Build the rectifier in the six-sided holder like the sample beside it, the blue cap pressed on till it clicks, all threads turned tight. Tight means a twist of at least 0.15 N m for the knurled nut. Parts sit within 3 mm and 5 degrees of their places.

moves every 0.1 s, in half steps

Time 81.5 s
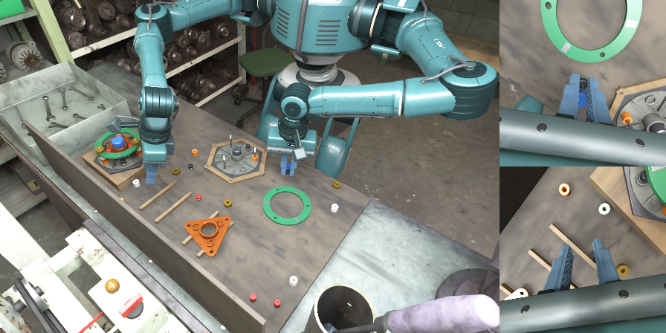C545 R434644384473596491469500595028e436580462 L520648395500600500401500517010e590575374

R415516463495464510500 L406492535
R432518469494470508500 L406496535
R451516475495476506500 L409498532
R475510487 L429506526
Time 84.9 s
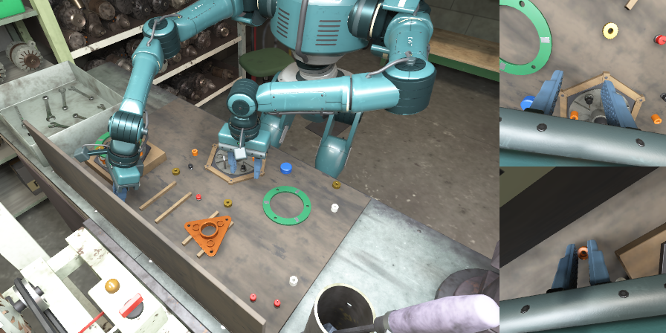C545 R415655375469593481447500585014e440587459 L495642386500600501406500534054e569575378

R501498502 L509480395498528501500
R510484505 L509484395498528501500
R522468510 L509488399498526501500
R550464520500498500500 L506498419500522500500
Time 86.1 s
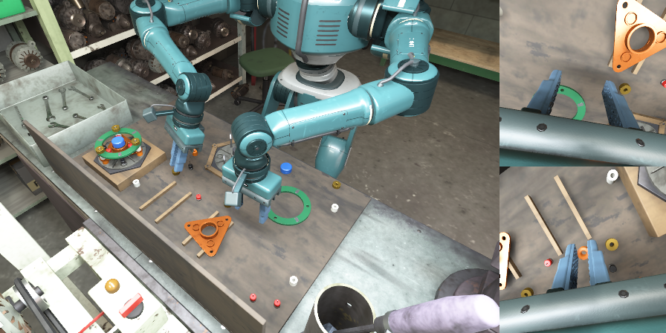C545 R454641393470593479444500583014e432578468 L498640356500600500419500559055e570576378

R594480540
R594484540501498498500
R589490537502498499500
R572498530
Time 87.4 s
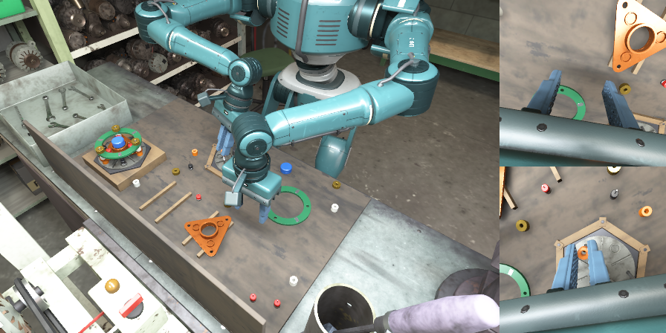C545 R480640404472593479442501581014e437578462 L498640356500600500419500559055e570576378

R500530500
R500542500
R500550500
R500548500
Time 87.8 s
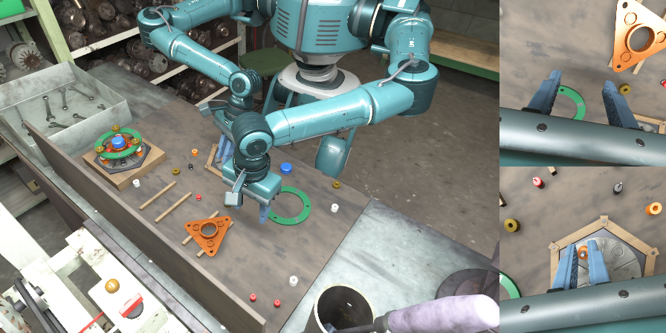C545 R480648404471593479442501581014e437583461 L498640356500600500419500559055e570576378

R502534499
R502518499
hold
R501504502502500499500
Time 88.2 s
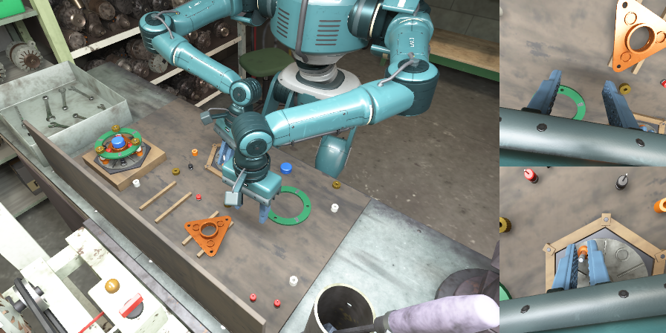C545 R480653404471593478442501581014e438585461 L498639356500600500419500559055e570576378

hold
hold
R501504502500500500510
R501504502500500500508
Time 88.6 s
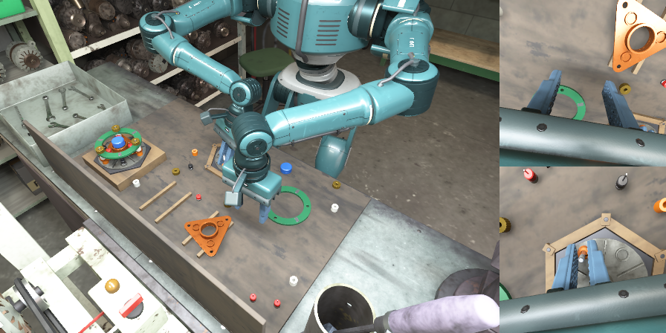C545 R480653404471593479442501581015e438585461 L498640356500600500419500559055e570576378

hold
hold
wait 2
R499484498
R499460498
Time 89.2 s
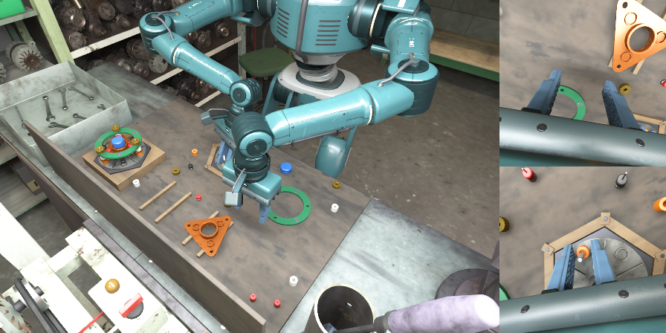C545 R480652404471593479442500581022e438585461 L498640356500600500419500559055e570576378

R494438500503496497500 L487496500497500503500
R484428503508492491500 L465488500490500507500
R462444505512486484503 L435494499481500512500
R433478508516480478500 L408512499474500518500
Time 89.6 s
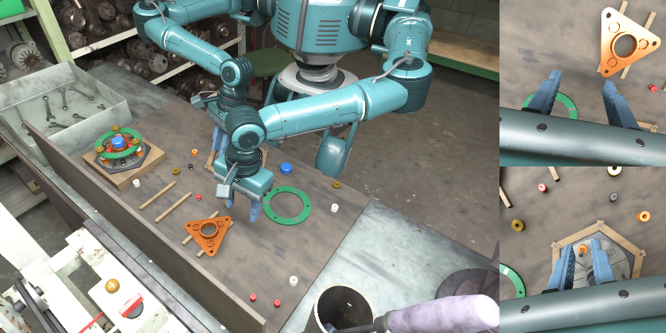C545 R476639405478596482437500578022e433578466 L491638355495600493419500559055e566575379

R416512507520478477500 L406526500472500519500
R413532508523478478500 L424530498478500517500
R431540509521480481500 L453524498485500513500
R456542507516484485500
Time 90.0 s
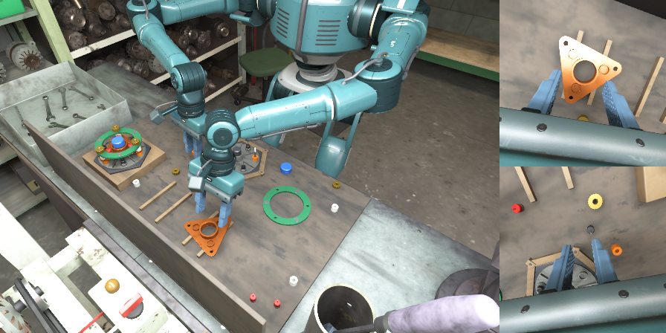C545 R460644406496600495426500567025e427580475 L475644355483596478419500559055e557578383

R478534505512488490500 L496502499
R492518502
L500500500
hold
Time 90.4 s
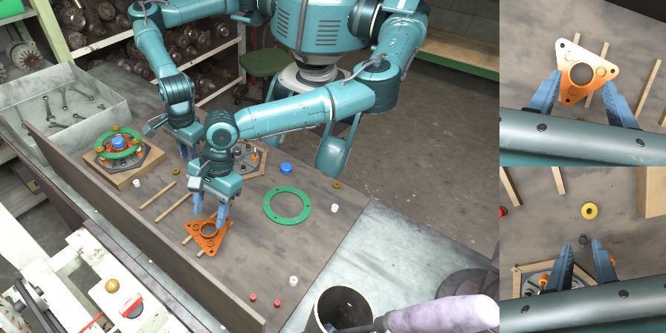C545 R457649407500600500423500563025e428582476 L475644355483596477419499559055e557578384

hold
R500504500
R500514500
R500528500
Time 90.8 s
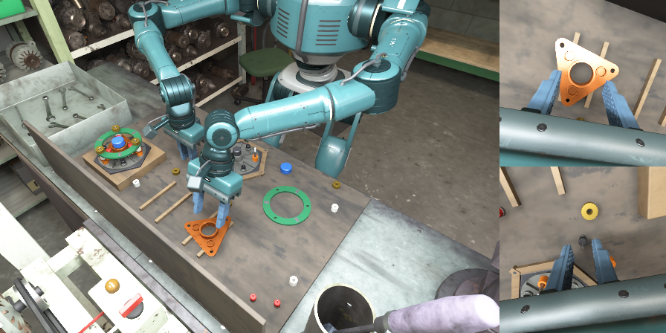C545 R457650407500600500423500563025e428583475 L475644355482596477419499559055e557578384

R500536500
R500532500
R500518500
R500508500
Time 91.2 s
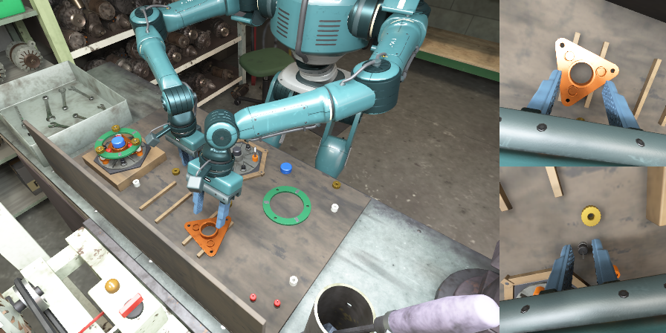C545 R457656407500600500423500563025e428586475 L475644355483596477419499559055e557578384

hold
hold
R500500500500500500475
hold
hold
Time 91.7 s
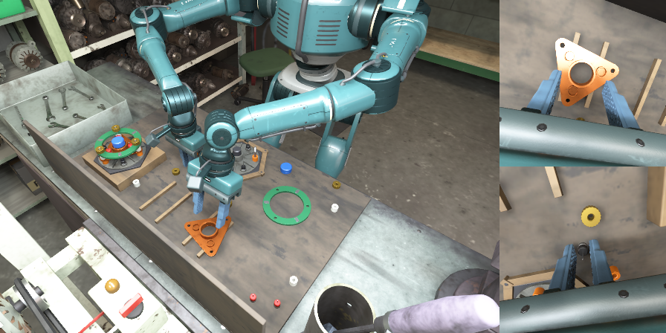C545 R457656407500600500423500563014e428586475 L475644355483596477419499559055e557578384

hold
hold
hold
R500496500
R502480501
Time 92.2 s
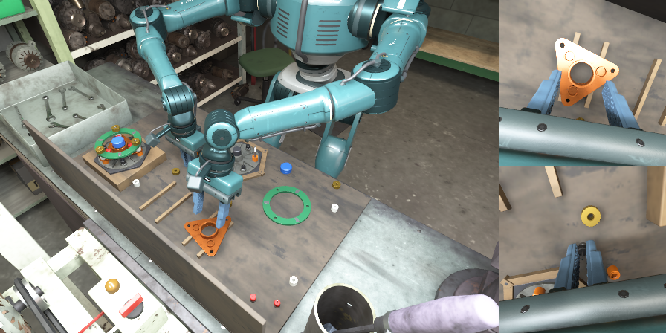C545 R457655407500600500423500563011e428586475 L475644355483596477419499559055e557578384

R509462503
R532456515
R559462528
R576480535
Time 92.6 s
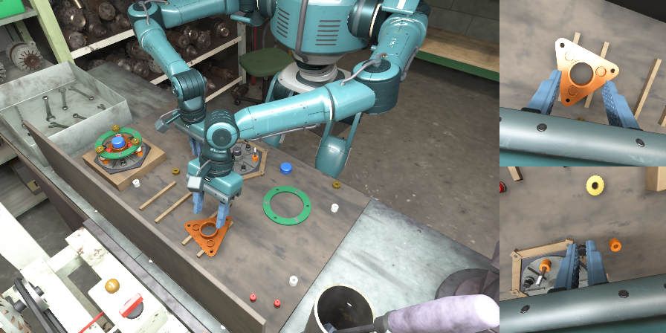C545 R465647411500600500423500563011e428583476 L475644355483596477419499559055e557578384

R576496537499500498500
R562510531
R542516521
R520514511
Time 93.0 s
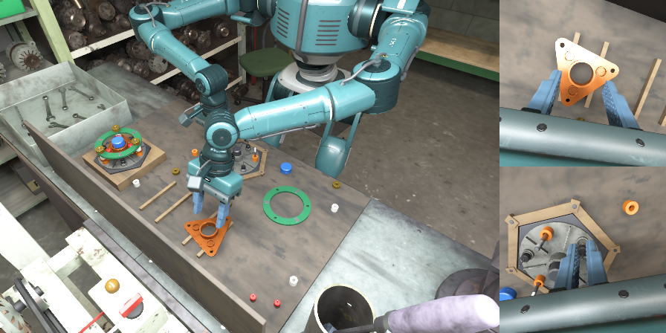C545 R477649417501600499423501563011e428584474 L475644355483596477419499559055e557578384

hold
hold
hold
R499506498499500498500
R499514498
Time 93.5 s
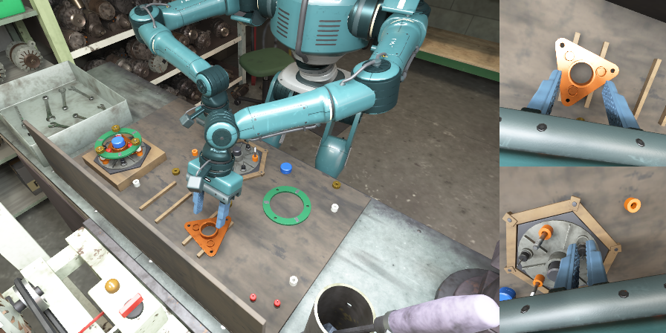C545 R477650417501600499423501563011e428585475 L475644355483596477419499559055e557578384

R498516501
R500514500
R500512500
R500510500
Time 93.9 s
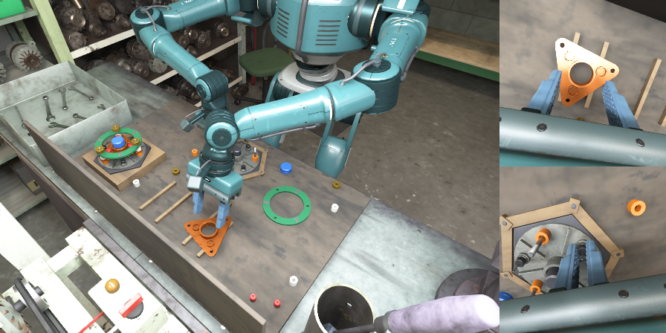C545 R477653417502600499423502563011e429586475 L475644355483596477419499559055e557578384

R500506500
hold
hold
R500502500500500500510
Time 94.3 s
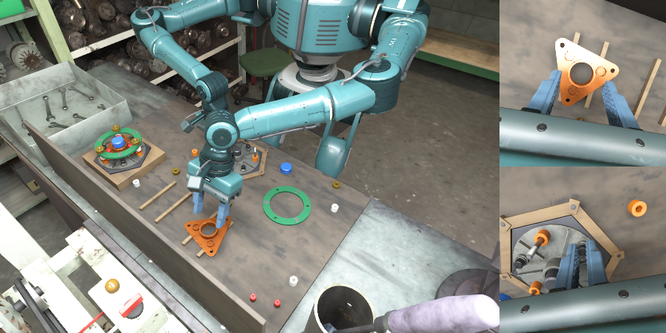C545 R477654417502600499423502563011e429586475 L475644355483596477419499559055e557578384

R500502500500500500508
hold
hold
R500488500
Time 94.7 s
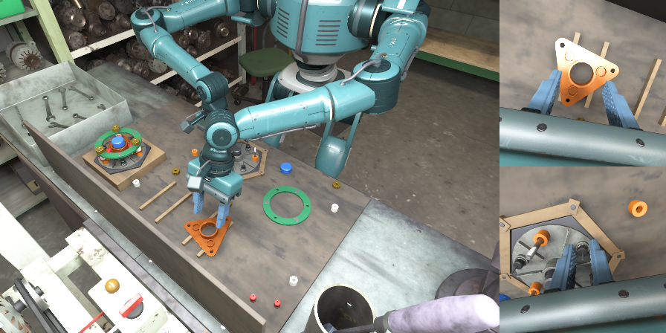C545 R477654417502600499423502563019e429587475 L475644355483596477419499559055e557578384

R500468500e498480499
R488452502500498500500e490468509
R467446508500492500500
R442462516501488502509
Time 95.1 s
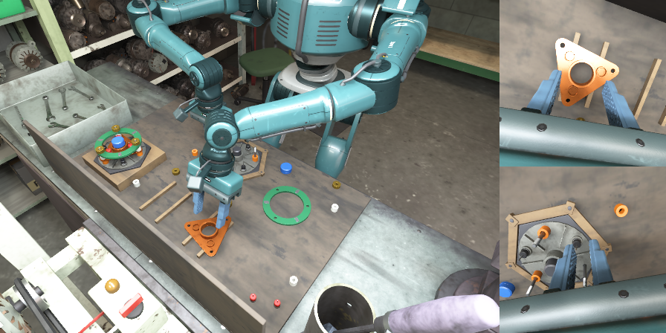C545 R472644418501600499420502561020e427581477 L475644355482596477419499559055e557579384

R422496520502486501500
R426522519502486501500
R445530513501490502500
R469522508501494502500
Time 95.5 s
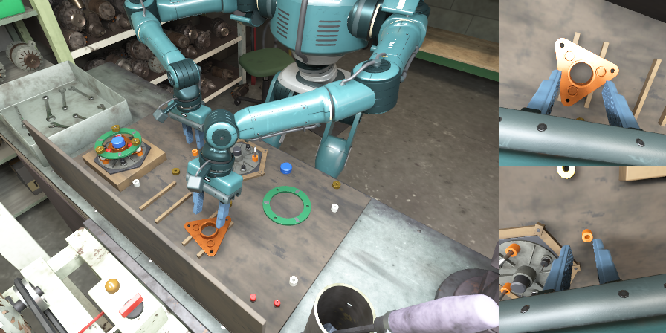C545 R459648421500600500416500554028e423581486 L475644355483596477419499559055e557579384

R487512504
hold
hold
hold
R500506500
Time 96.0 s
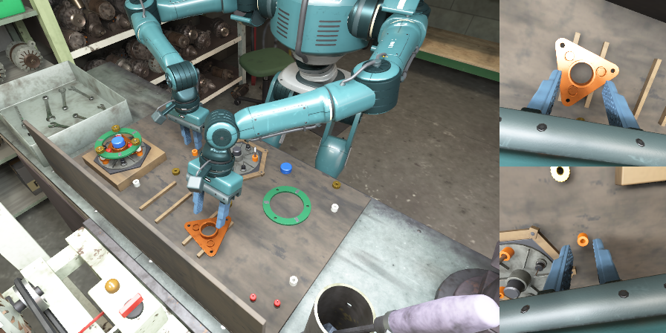C545 R458649422500600500415500553028e423582487 L475644355483596477419499559055e557579384

R500514500
R501528502
R501536502
R500532500
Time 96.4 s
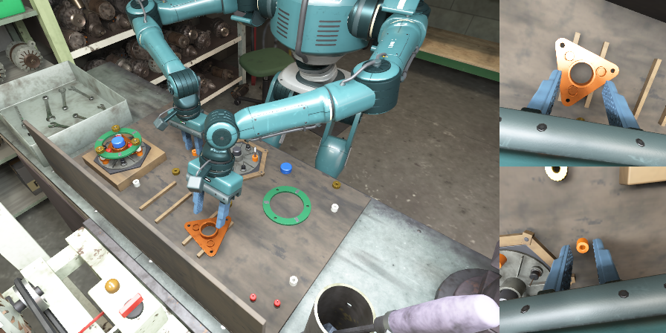C545 R458655422500600500415500553028e423584487 L475644355483596477419499559055e557579384

R500518500
R500508500
hold
hold
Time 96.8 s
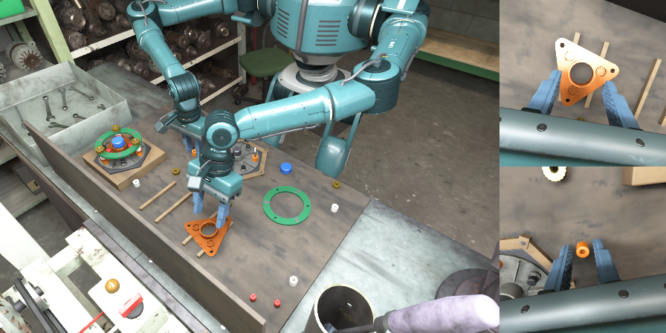C545 R458656422500600500415500553028e423585486 L475644355483596477419499559055e557579384

R500498500500498500472
hold
hold
hold
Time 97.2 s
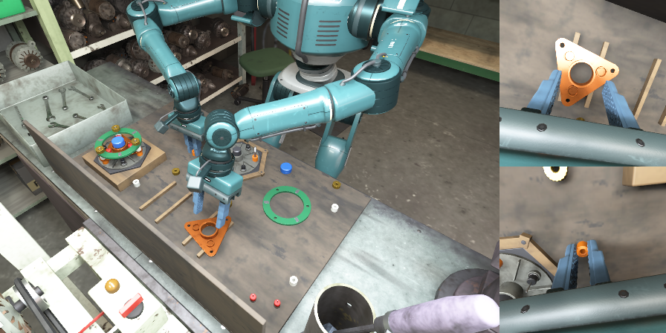C545 R458656422500600500415500552014e423585487 L475644355483596477419499559055e557579384

R500496500
R504476501
R516452504
R545440509
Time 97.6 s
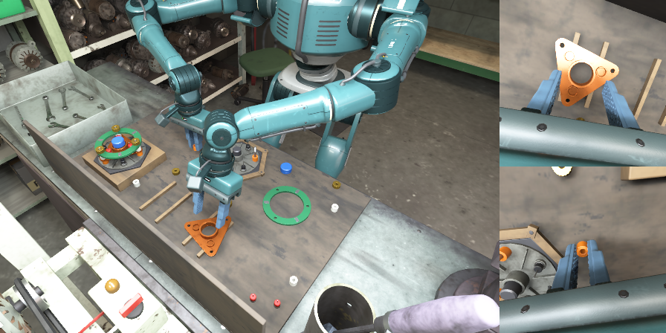C545 R460649422500600500415500553014e423583487 L475644355483596477419499559055e557579384

R574438515
R593444517499500498500
R595454517e516478457
R580476515
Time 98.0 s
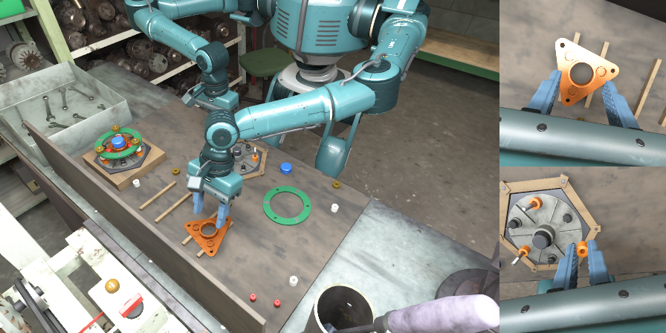C545 R479639426500600499415501552014e425579480 L475644355483596477419499559055e557579384

R558498511
R531506507
hold
R500500500
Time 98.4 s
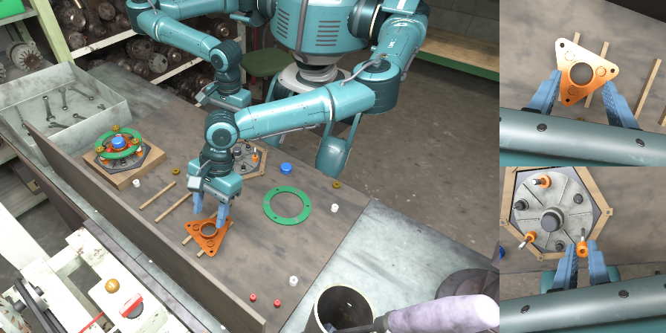C545 R485639427501600500415501553014e427579476 L475644355483596477419499559055e557579384

hold
hold
R500504500
R500508500
R500514500
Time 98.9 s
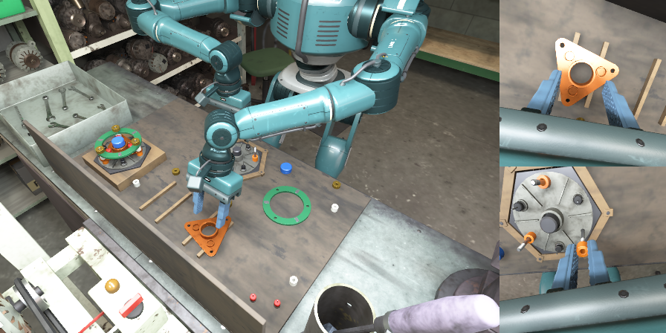C545 R485640427501600500415501553014e427579476 L475644355483596477419499559055e557579384

R500520500
R500532500
R500542500
R500548500
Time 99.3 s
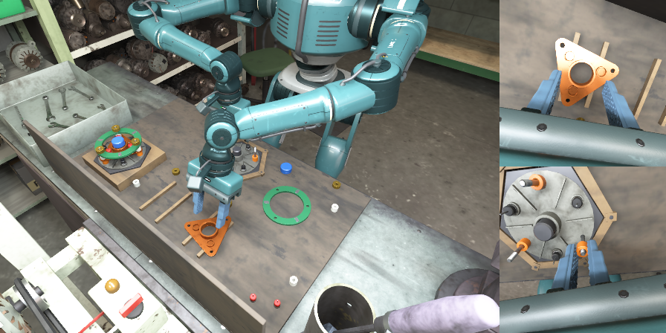C545 R485648427501600500415501553014e427582476 L475644355483596477419499559055e557579384

R500548500
R500534500501500502500
R500518500
R500506500
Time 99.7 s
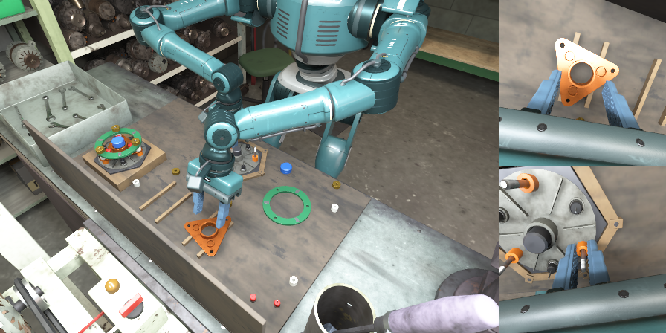C545 R485654427500600500415500553014e428586475 L475644355483596477419499559055e557579384

hold
hold
R501502502500500500510
R501502502500500500508
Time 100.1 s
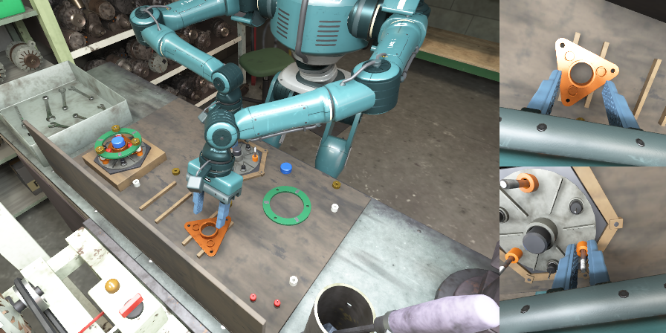C545 R485654427500600500415500553018e428586475 L475644355483596477419499559055e557579384

hold
hold
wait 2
R499486498
R499462498
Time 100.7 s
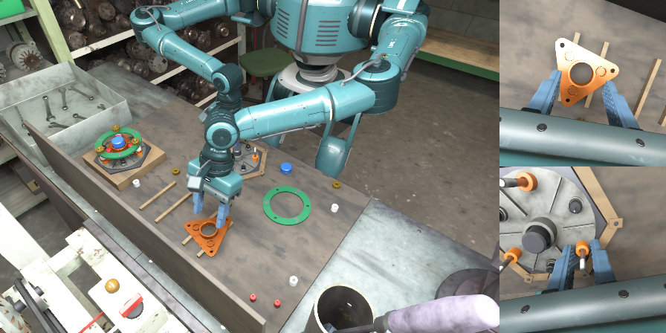C545 R485653427500600500415500553022e428586475 L475644355483596477419499559055e557579384

R499442498500506500500 L500506500
R495434497500518500500 L499514498
R483440493500532500503 L496528495
R470456484500544500500 L493540490
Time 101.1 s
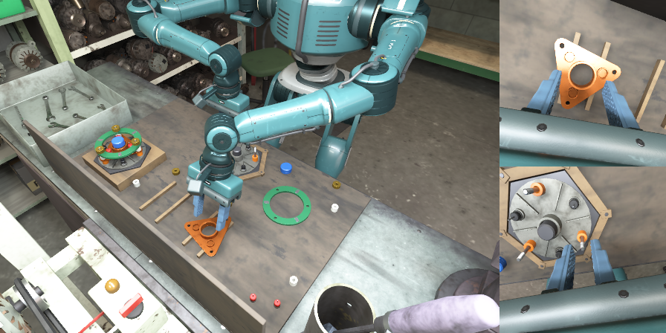C545 R483640427500600500422500563024e427580477 L474647355483596477419499559055e556580384

R459470477500552500500 L493540490
R453478475500556500500 L496526493
R450480474500556500500 L499512496498500501460
R450484474500554500500e493486512 L500504500498500501460
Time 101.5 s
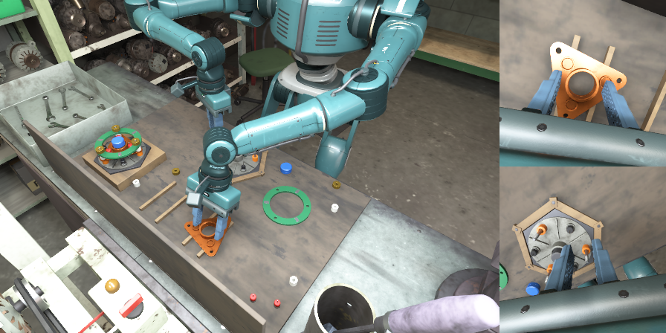C545 R474635422500600500452500588025e425578479 L473653353482596477419499559049e554584386

R452484473500554500500 L500500500500500500460
R452486473501556502500 L500498500500500500460
R450486474501556502500 L500498500500500500490
R450486474498554501500 L500498500500500500490
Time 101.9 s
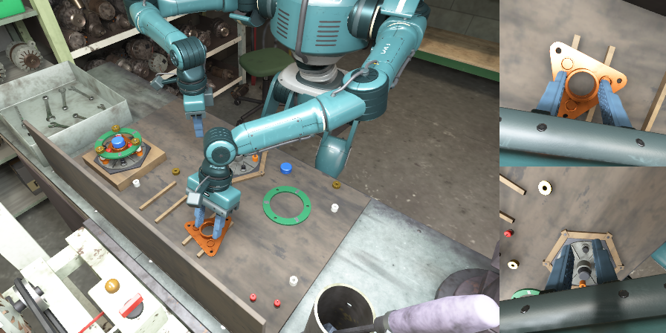C545 R464632416500600500491500600025e425576480 L473653353482596476419500559042e554584386

R451486475498554501500 L501484502500504500490
R451488475501556502500 L500460508500510500500
R452490473501556502500 L505442530500518500500
R452492473500554500500 L514442565500530500500e542452474
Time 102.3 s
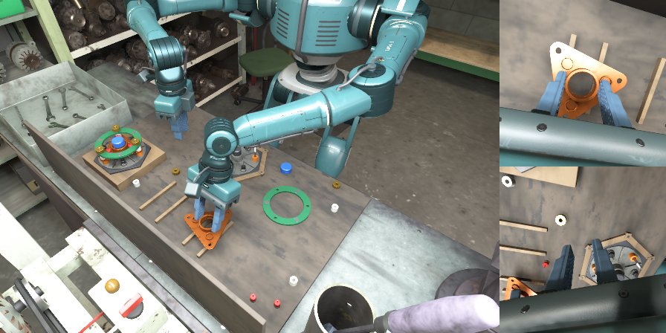C545 R453629410500600500532500595025e425575480 L474646356481596478423500564042e557580384

R450492474498554501500 L522450592500538500500
R450494474499554502500 L526462605502540499500
R455500476501548502500 L527472609502540499500
R468508483500538500500 L525476609502540499500
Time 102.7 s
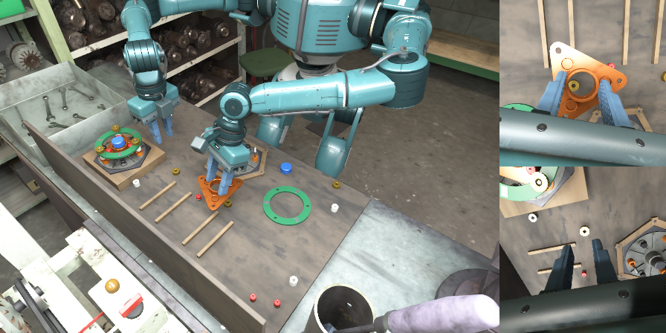C545 R443628404500600500565500576025e426574478 L479638376475596484444500583042e566572379

R481510491500524500500 L526480611502540499500
R493506496498510501500 L526484613500540500500
L526490613500540500500
L526496613502540499500
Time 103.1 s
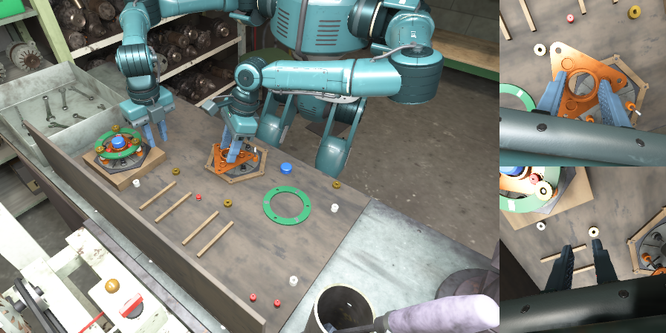C545 R440629403500600500573500568025e426575477 L485634400472596492470500596042e569569378

L522506598501536498500
L515520571500530500500
L509524541500520500500
L505514517
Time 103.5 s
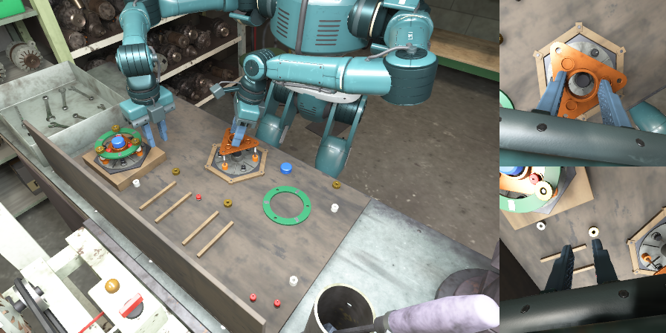C545 R440629403500600500573500569025e426575477 L488638416471596498492499600042e568571379

hold
hold
L500506500
L501512502
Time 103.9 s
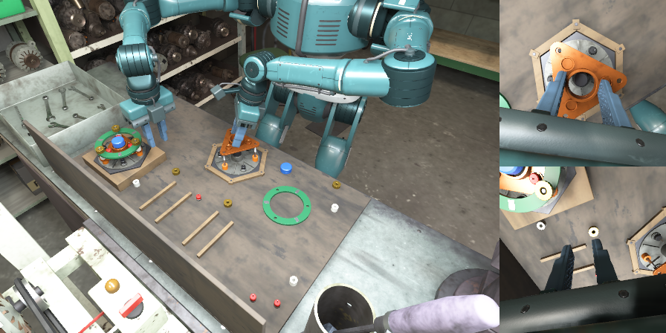C545 R440629403500600500573500569025e426575477 L488639416471596498492499600042e567571379

L501516502
L501518502
L500524500
L500530500
